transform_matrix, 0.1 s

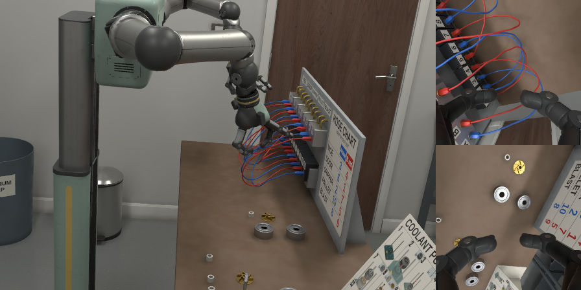R 447 -309 280, 28 15 -95, 82 49 31, 26, tips 0 -23 129, 23 102 129, 0 21 131, -23 102 129. L 447 305 275, 28 -14 -95, -82 47 -31, 26, tips 0 23 129, 23 -100 131, 0 -21 130, -23 -102 129. Base. Camera 266 -1769 818, 5 94 -34, 100 -1 9
right matrix: -0.509 0.816 0.275 0.447 0.861 0.486 0.151 -0.309 -0.010 0.314 -0.949 0.280; gripper: 0.026; thumb: 0.000 -0.023 0.129; index: 0.023 0.102 0.129; middle: 0.000 0.021 0.131; ring: -0.023 0.102 0.129
left matrix: -0.494 -0.824 0.278 0.447 -0.869 0.474 -0.142 0.305 -0.014 -0.312 -0.950 0.275; gripper: 0.026; thumb: 0.000 0.023 0.129; index: 0.023 -0.100 0.131; middle: 0.000 -0.021 0.130; ring: -0.023 -0.102 0.129
base: 0.000 0.000 0.000

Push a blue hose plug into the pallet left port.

done
